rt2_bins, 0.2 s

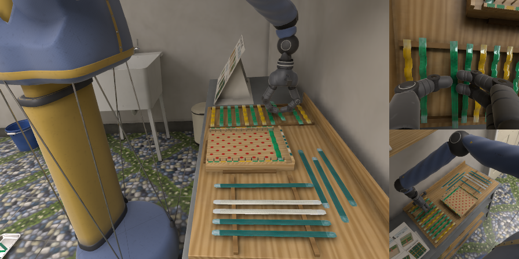R 746 241 37, -5 -13 -99, -97 -24 8, 6, tips 0 -15 158, 15 14 160, -15 15 161. Base. Camera 797 -789 499, -34 82 -46, 94 34 -9

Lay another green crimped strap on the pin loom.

0 127 113 153 128 128 128 255 128 128 128 128 128 128 128 128 128 128 128 128
